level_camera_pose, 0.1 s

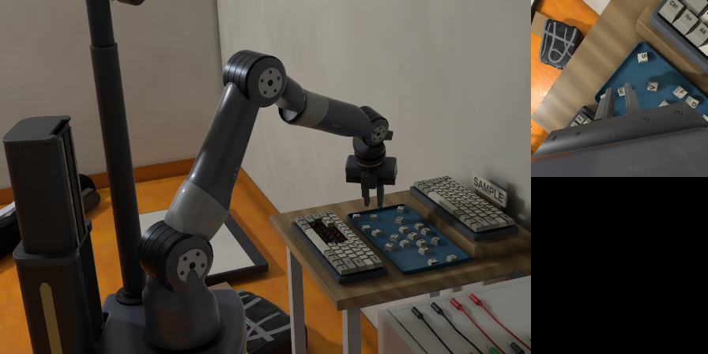R 210 766 1732, 9 94 33, 96 1 -27, 20. Camera 816, -2 37 93, 100 6 0
R552691683509594533596501473020

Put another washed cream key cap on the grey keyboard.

R553695683
